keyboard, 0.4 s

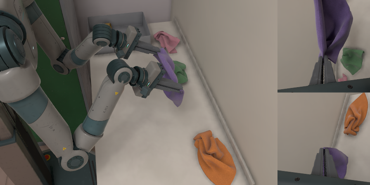R 136 722 694, 80 55 25, -53 83 -16, 5. L 65 723 918, 83 50 25, -48 87 -14, 4. Base. Camera 1029, -1 73 68, 100 1 0

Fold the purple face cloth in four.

R> a7 r11 w1 l1 z2 L> a7 r11 w1 q1 l1 x3
